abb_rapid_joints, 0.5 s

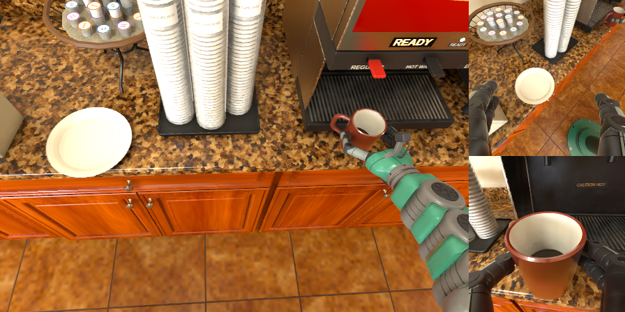R joints -17 11 30 18 36 11 -12, 852 -194 138, 75 55 -36, 59 -80 1, 70, tips 0 -43 145, 12 44 146, -12 43 147. L joints 34 -3 18 21 1 27 33, 417 446 376, 65 -24 -72, -35 -94 -1, 126, tips 0 75 145, 12 -74 147, -12 -74 147. Camera 345 -68 731, 46 18 -87, 42 -91 4
T_ROB_R: MoveAbsJ [-16.9,11.2,30.0,18.1,35.6,11.1,-12.0], vmax, fine, tool0;
T_ROB_R: g_MoveTo 69.8;
T_ROB_R: Set_thumb [0.0,-43.5,145.0];
T_ROB_R: Set_index [11.5,43.7,146.3];
T_ROB_R: Set_middle [-11.5,43.1,146.5];
T_ROB_L: MoveAbsJ [34.4,-3.4,17.5,21.1,0.6,26.7,32.8], vmax, fine, tool0;
T_ROB_L: g_MoveTo 126.1;
T_ROB_L: Set_thumb [0.0,75.1,145.5];
T_ROB_L: Set_index [11.5,-74.1,146.5];
T_ROB_L: Set_middle [-11.5,-74.1,146.5];

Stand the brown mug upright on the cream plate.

T_ROB_R: MoveAbsJ [-18.8,10.0,30.3,20.5,34.1,10.7,-15.1], vmax, fine, tool0;
T_ROB_R: g_MoveTo 54.8;
T_ROB_R: Set_thumb [0.0,-14.7,138.6];
T_ROB_R: Set_index [11.5,19.2,142.4];
T_ROB_R: Set_middle [-11.5,18.5,142.4];
